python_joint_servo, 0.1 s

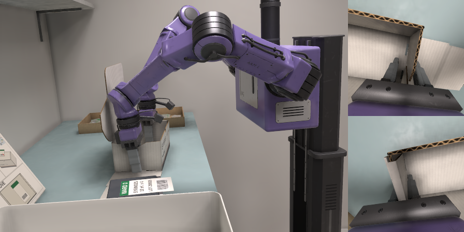R joints 137 8 31 105 -24 -53 72, 471 -96 24, 0 0 -100, 18 98 0, 13. L joints 122 22 42 91 -31 -76 56, 516 146 22, -10 2 -99, 18 98 0, 40. Torso joints 692. Base. Camera 483 1153 391, -8 -97 -22, -99 10 -7
right.servo_j([2.386, 0.138, 0.537, 1.826, -0.422, -0.925, 1.262])
right.gripper.move(0.013)
left.servo_j([2.127, 0.392, 0.729, 1.585, -0.538, -1.331, 0.969])
left.gripper.move(0.040)
torso.move(0.692)
base.move(0.000, 0.000, 0.000)

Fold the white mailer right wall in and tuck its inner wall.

right.servo_j([2.366, 0.132, 0.532, 1.817, -0.433, -0.909, 1.257])
right.gripper.move(0.000)
left.servo_j([2.120, 0.388, 0.730, 1.573, -0.533, -1.337, 0.965])
